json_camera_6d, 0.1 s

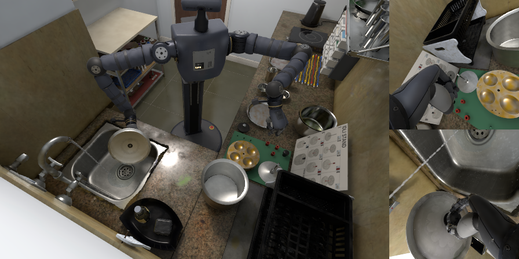R -351 75 1047, 24 39 -89, 10 90 42, 30, tips 15 27 124, 24 70 126, 6 74 125, -10 43 56, -22 42 51. L 373 19 958, -1 59 81, -34 -76 55, 0, tips 21 -44 80, 17 -47 124, 6 -44 75, -10 -40 66, -22 -39 60. Base. Camera 1028, 1 -59 -81
{"right": {"position": [-0.351, 0.075, 1.047], "rotation": [-0.967, 0.186, -0.177, 0.095, 0.900, 0.425], "gripper": 0.030, "thumb": [0.015, 0.027, 0.124], "index": [0.024, 0.070, 0.126], "middle": [0.006, 0.074, 0.125], "ring": [-0.010, 0.043, 0.056], "little": [-0.022, 0.042, 0.051]}, "left": {"position": [0.373, 0.019, 0.958], "rotation": [-0.939, 0.270, -0.214, -0.344, -0.761, 0.550], "gripper": 0.000, "thumb": [0.021, -0.044, 0.080], "index": [0.017, -0.047, 0.124], "middle": [0.006, -0.044, 0.075], "ring": [-0.010, -0.040, 0.066], "little": [-0.022, -0.039, 0.060]}, "base": [0.000, 0.000, 0.000]}

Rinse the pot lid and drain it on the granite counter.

{"right": {"position": [-0.334, 0.088, 1.034], "rotation": [-0.993, 0.109, -0.032, 0.083, 0.887, 0.453], "gripper": 0.016, "thumb": [0.018, 0.055, 0.114], "index": [0.022, 0.055, 0.121], "middle": [0.006, 0.060, 0.121], "ring": [-0.010, 0.043, 0.056], "little": [-0.021, 0.041, 0.051]}, "left": {"position": [0.373, 0.019, 0.959], "rotation": [-0.939, 0.270, -0.214, -0.344, -0.761, 0.550], "gripper": 0.000, "thumb": [0.021, -0.044, 0.080], "index": [0.017, -0.048, 0.125], "middle": [0.006, -0.044, 0.074], "ring": [-0.010, -0.040, 0.066], "little": [-0.022, -0.039, 0.060]}, "base": [0.000, 0.000, 0.000]}
